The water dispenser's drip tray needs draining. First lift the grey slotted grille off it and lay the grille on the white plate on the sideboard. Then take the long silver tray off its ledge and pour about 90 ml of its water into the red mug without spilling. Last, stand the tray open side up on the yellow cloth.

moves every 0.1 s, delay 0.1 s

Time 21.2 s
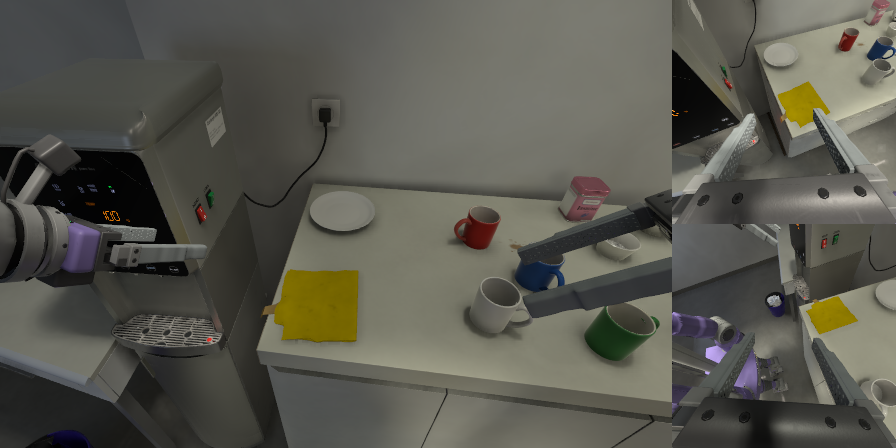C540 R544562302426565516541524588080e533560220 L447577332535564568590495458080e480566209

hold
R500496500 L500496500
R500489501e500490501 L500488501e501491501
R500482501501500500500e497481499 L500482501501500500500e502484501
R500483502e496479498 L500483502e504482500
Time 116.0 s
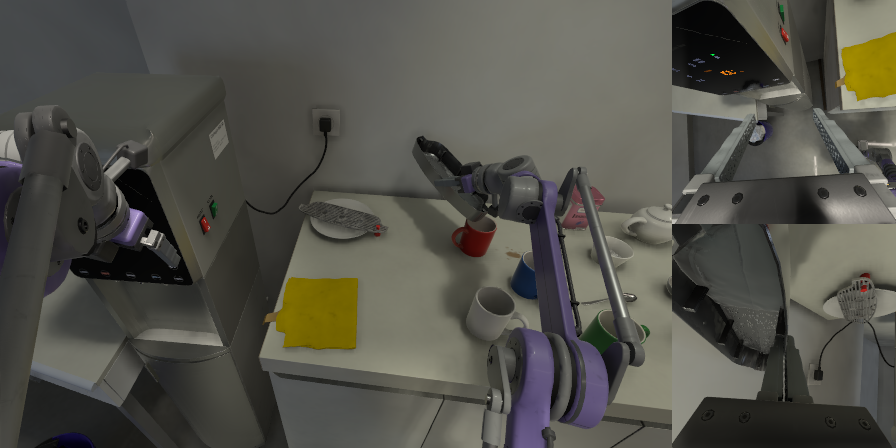C539 R567621441460552575414507450002e562598295 L424587337482586547596525490080e461559212

hold
hold
hold
hold
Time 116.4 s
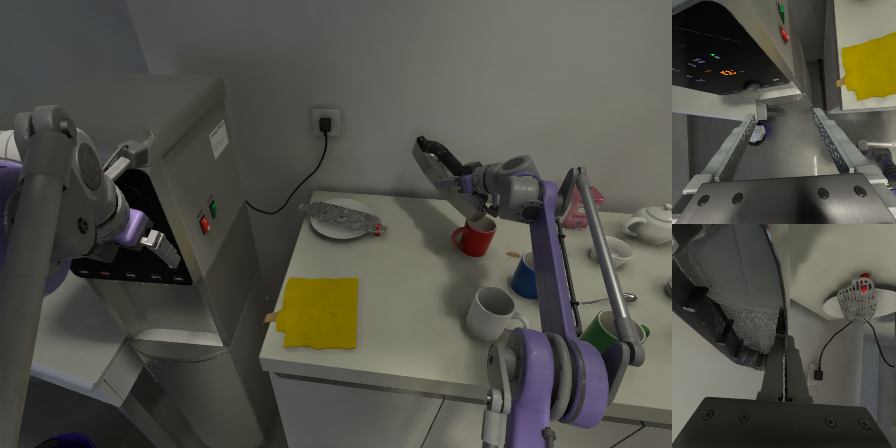C539 R567621441460552575414507450002e562598295 L424587337482586547596525490080e461559212

hold
hold
hold
hold
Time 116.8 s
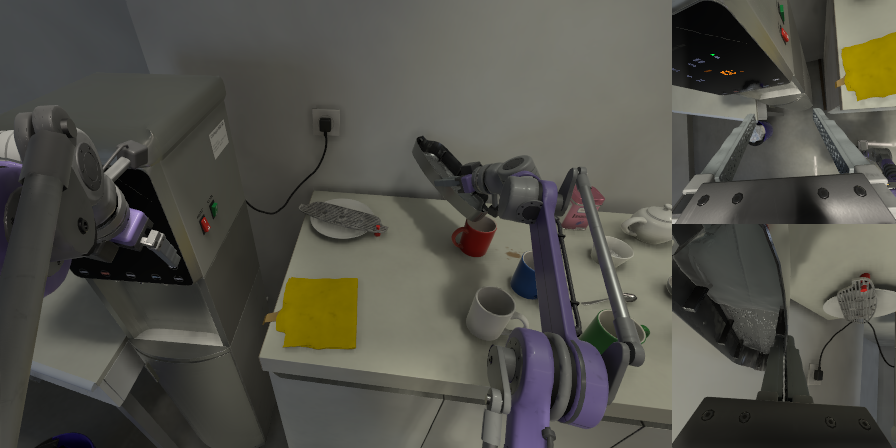C539 R567621441460552575414507450002e562598295 L424587337482586547596525490080e461559212

hold
hold
hold
hold
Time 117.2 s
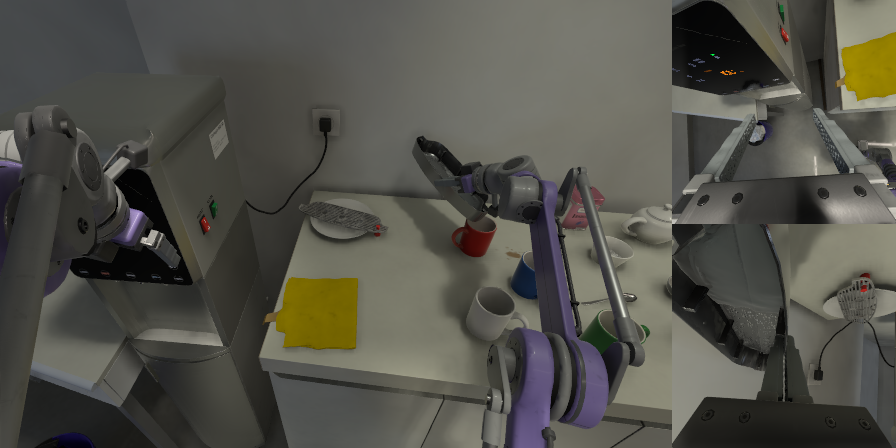C539 R567621441460552575414507450002e562598295 L424587337482586547596525490080e461559212

hold
hold
hold
hold
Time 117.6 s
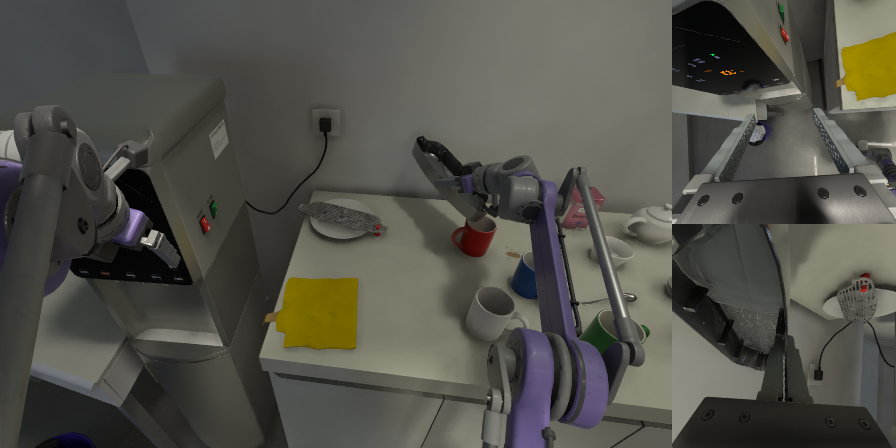C539 R567621441460552575414507450002e562598295 L424587337482586547596525490080e461559212

hold
hold
hold
hold
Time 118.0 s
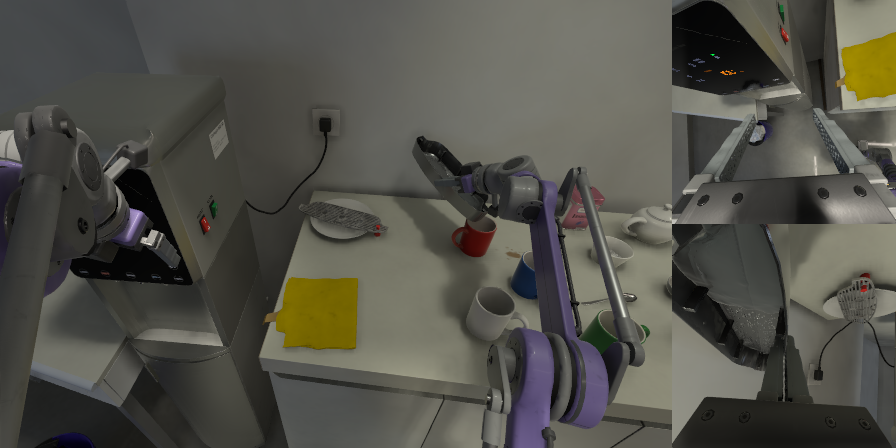C539 R567621441460552575414507450002e562598295 L424587337482586547596525490080e461559212

hold
hold
hold
hold
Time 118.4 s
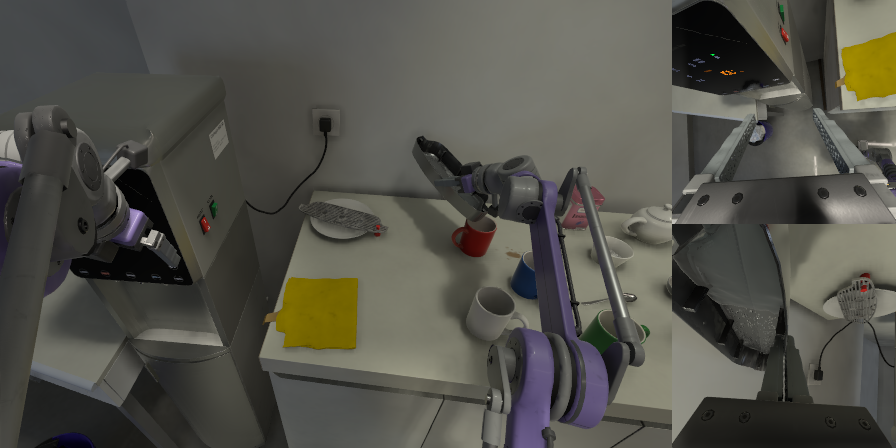C539 R567621441460552575414507450002e562598295 L424587337482586547596525490080e461559212

hold
hold
hold
hold
